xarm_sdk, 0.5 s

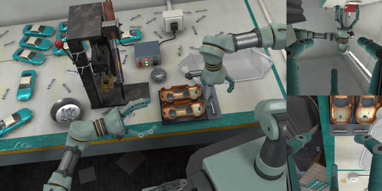R 455 -84 159, -3 -6 -100, 70 -71 3, 100, tips 0 -62 147, 48 28 147, -48 28 147. L 396 194 263, -1 -100 0, 87 -1 -50, 101, tips 0 63 147, 49 -28 147, -49 -28 147. Base. Camera -247 322 1192, 61 -11 -79, -32 -94 -11
right.set_servo_cartesian([455.3, -83.8, 158.8, 178.4, 3.6, 44.6])
right.set_gripper_position(599)
right.move_thumb(0.0, -62.3, 146.7)
right.move_index(48.5, 28.0, 146.8)
right.move_middle(-48.5, 28.0, 146.8)
left.set_servo_cartesian([396.2, 194.4, 262.7, -90.1, 60.0, 179.4])
left.set_gripper_position(607)
left.move_thumb(0.0, 62.6, 147.0)
left.move_index(49.2, -28.2, 146.9)
left.move_middle(-49.4, -28.2, 146.9)
base.move(0.0, 0.0, 0.0)

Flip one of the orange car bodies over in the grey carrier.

right.set_servo_cartesian([492.4, -27.7, 96.4, 178.3, 3.2, 44.6])
right.set_gripper_position(391)
right.move_thumb(0.0, -49.2, 146.8)
right.move_index(35.6, 20.6, 144.8)
right.move_middle(-35.6, 20.6, 144.8)
left.set_servo_cartesian([455.4, 144.0, 263.4, -90.0, 60.0, 179.7])
left.set_gripper_position(517)
left.move_thumb(0.0, 52.1, 147.0)
left.move_index(42.6, -24.2, 146.3)
left.move_middle(-42.4, -24.7, 146.3)
base.move(0.0, 0.2, 0.0)
